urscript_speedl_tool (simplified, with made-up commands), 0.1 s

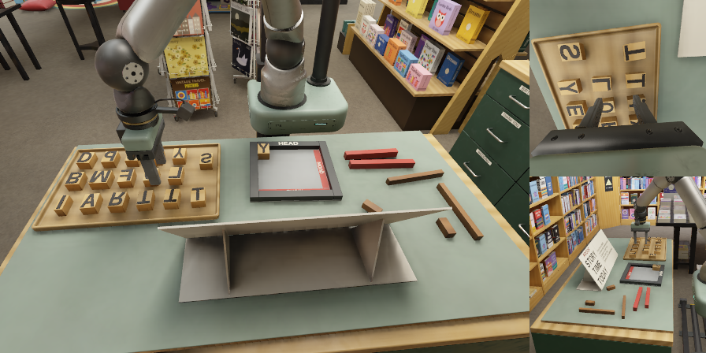R -221 416 446, 0 100 1, 8 1 -100, 54. Camera 498, 1 70 72, 100 -2 0

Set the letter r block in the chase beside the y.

speedl(in_tool([-0.224, 0.107, 0.005, -0.01, 0.01, -0.05]), a=5)
rq_move(130)
